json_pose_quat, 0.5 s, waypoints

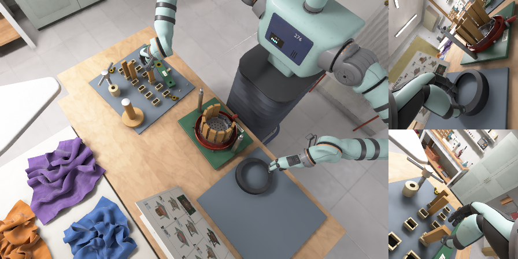R 512 -342 136, 0 0 -100, 9 -100 0, 29, tips 12 18 104, 20 60 106, 5 61 105. L 401 325 92, 18 5 -98, -84 53 -12, 26, tips 12 -20 105, 20 -59 105, 5 -58 105. Base. Camera 800 266 952, -28 -28 -92, -77 64 4
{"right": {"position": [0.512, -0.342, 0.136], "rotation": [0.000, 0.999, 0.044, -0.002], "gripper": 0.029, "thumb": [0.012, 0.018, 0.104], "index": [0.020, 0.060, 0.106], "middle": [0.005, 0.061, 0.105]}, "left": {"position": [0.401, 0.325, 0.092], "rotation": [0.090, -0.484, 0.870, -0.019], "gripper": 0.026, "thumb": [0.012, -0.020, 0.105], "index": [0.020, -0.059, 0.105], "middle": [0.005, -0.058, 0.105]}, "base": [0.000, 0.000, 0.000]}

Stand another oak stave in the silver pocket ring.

{"right": {"position": [0.513, -0.341, 0.111], "rotation": [-0.002, 0.999, 0.051, 0.000], "gripper": 0.012, "thumb": [0.013, 0.027, 0.104], "index": [0.020, 0.048, 0.106], "middle": [0.006, 0.053, 0.105]}, "left": {"gripper": 0.027, "thumb": [0.013, -0.020, 0.105]}}
